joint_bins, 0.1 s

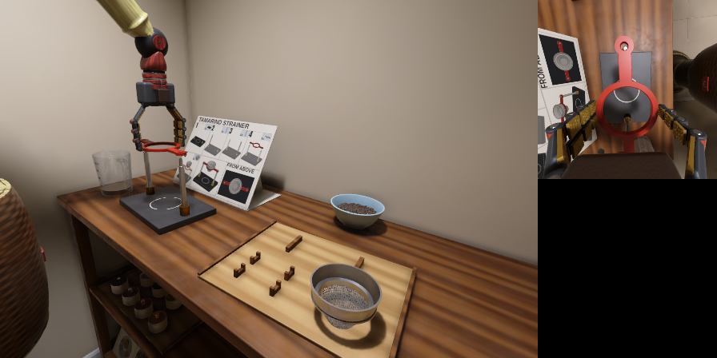R joints 3 5 30 101 0 45 92, 528 -20 211, -1 0 -100, -100 9 1, 113. Torso joints 293. Base. Camera 80 -757 384, 76 56 -32, 60 -80 3

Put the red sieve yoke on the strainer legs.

128 129 128 127 128 127 128 199 128 128 128 128
